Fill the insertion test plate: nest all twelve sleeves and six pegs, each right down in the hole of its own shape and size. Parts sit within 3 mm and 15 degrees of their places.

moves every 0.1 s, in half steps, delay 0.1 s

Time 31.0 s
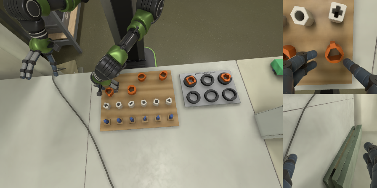C569 R390618326484553416490415448126t500425646i512574647m488574647e412610441 L446666328504600500401504513050t500534645i512467647m488467647e504607402

hold
hold
hold
hold
L503506501
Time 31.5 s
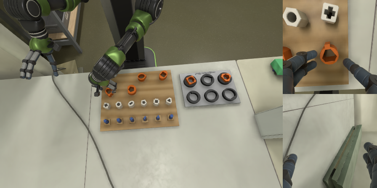C569 R390618326484553416490415448126t500425646i512574647m488574647e412610441 L444666328503600499401503513050t500534645i512467647m488467647e503606401

L503514501
L504522503
L501524502
L501524502
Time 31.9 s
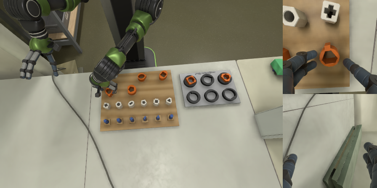C569 R390618326484553416490415448126t500425646i512574647m488574647e412610441 L444669328503600500401503513050t500534645i512467647m488467647e503606401

L501522502
L501514502
hold
hold
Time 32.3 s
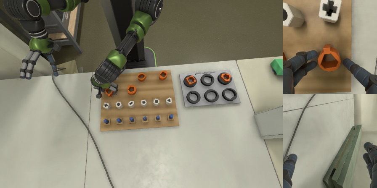C569 R390618326484553416490415448126t500425646i512574647m488574647e412610441 L444672328503600500401503513050t500534645i512467647m488467647e502606400

Lt500496500i500504500m500504500
Lt500495500i500505500m500505500
Li500505500m500505500
Lt500495500i500505500m500505500
Lt500495500i500505500m500505500
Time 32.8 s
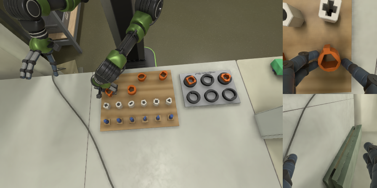C569 R390618326484553416490415448126t500425646i512574647m488574647e412610441 L444673328503600500401503513042t500530645i512471647m488471647e502606400

Lt500495500i500505500m500505500
Lt500497499i500503499m500503499
Lt500491498i500507498m500507498
Lt500485495i500512496m500512496
Lt500484494i500513496m500512496
L501496502t500483494i500513496m500513496
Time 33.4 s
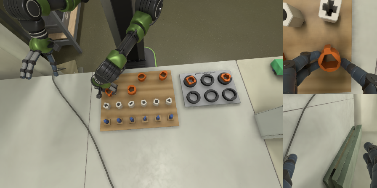C569 R390618326484553416490415448126t500425646i512574647m488574647e412610441 L444673328503600500401503513036t500527645i512474647m488475646e502606400

L501488502500502500500t500484495
L503474501500506500500
L507460501501518502500
L515448499501528502500
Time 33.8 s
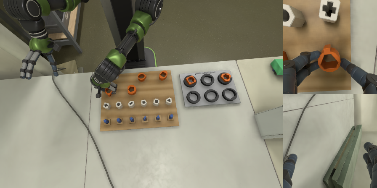C569 R390618326484553416490415448126t500425646i512574647m488574647e412610441 L444670328503600500401503516035t500527644i512474646m488474646e502606400

L532446498501538502500
L548450495500544500500
L562462495502548499500
L570474494502548499500
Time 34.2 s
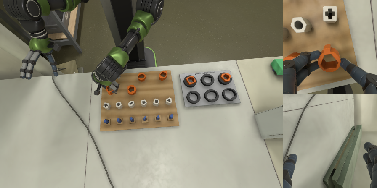C569 R390618326484553416490415448126t500425646i512574647m488574647e412610441 L450662327502600499407502537035t500527644i512474646m488474646e503606399

L574484494503548501500
L577490495501546502500
L577492495495542503500
L578490497484536503500
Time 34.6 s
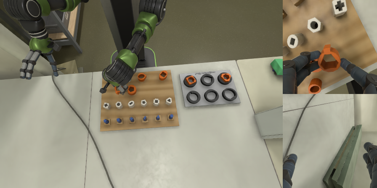C569 R390618326484553416490415448126t500425646i512574647m488574647e412610441 L463659326501600499421501562035t500527644i512474646m488474646e506605397

L578486497474528506500
L577482499465524505500
L575482500461522503500
L571484500461524501500
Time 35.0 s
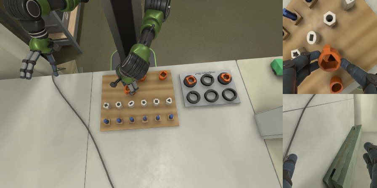C569 R390618326484553416490415448126t500425646i512574647m488574647e412610441 L476657325496599483433510574035t500527644i512474646m488474646e511608403

L568486499463528495500
L565488498464530490500
L561490498467532487500
L556490498470532483500
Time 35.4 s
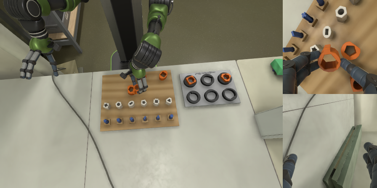C569 R390618326484553416490415448126t500425646i512574647m488574647e412610441 L487654324494593463446528580035t500527644i512474646m488474646e516611413

L555492499474534481500
L553494500477536480500
L550494499481536478500
L547496498483538477500
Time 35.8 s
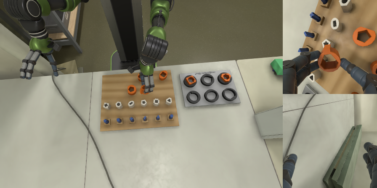C569 R390618326484553416490415448126t500425646i512574647m488574647e412610441 L497653323494587450467545583035t500527644i512474646m488474646e517612420

L547496498484538475500
L547498498488538475500
L546498498492538473500
L545498497494538472500
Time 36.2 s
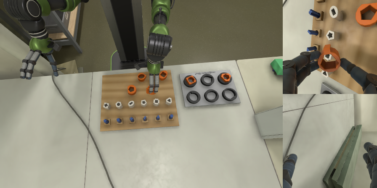C569 R391618326484553416490415448126t500425646i512574647m488574647e412610441 L505653322494583444494555583035t500527644i512474646m488474646e518612423

L545498497496538473500
L545498497499538474500
L545500497502538472500
L545500497505538473500
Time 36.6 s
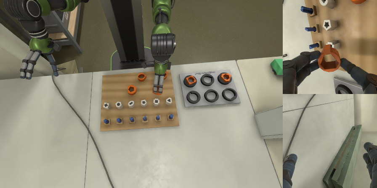C569 R391618326484553416490415448126t500425646i512574647m488574647e412610441 L513652322494583444522556580035t500527644i512474646m488474646e518612423

L547502496509538472500
L547502496511538473500
L549504497514536474500
L553504495517536474500
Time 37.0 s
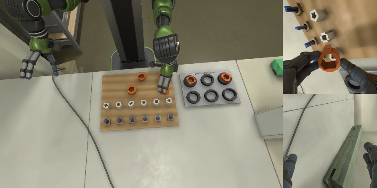C569 R391618326484553416490415448126t500425646i512574647m488574647e412610441 L521653321495587450548546575035t500527644i512474646m488474646e518612421

L555504494522534476500
L557506493525534477500
L560506492528532480500
L563510493532530483500
